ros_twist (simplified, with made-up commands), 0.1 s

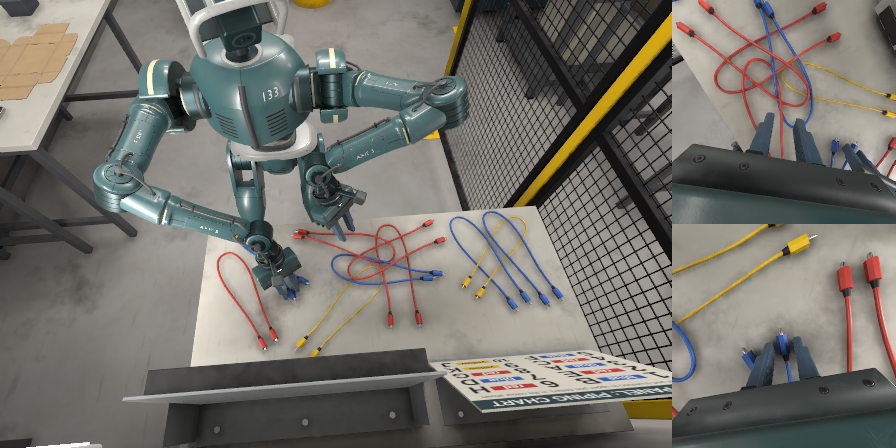R 497 58 16, 35 21 -91, 52 -86 0, 27. L 384 221 122, 28 28 -92, 74 -68 2, 28. Base. Camera 794 185 887, -49 1 -87, 7 100 -2

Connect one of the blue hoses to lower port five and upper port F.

right_twist: {linear: {x: 0.000, y: 0.000, z: 0.000}, angular: {x: 0.00, y: 0.00, z: 0.00}}
right_gripper: {position: 0.000}
left_twist: {linear: {x: 0.000, y: 0.000, z: 0.000}, angular: {x: 0.00, y: 0.00, z: 0.00}}
left_gripper: {position: 0.028}
cmd_vel: {linear: {x: 0.000, y: 0.000}, angular: {z: 0.00}}
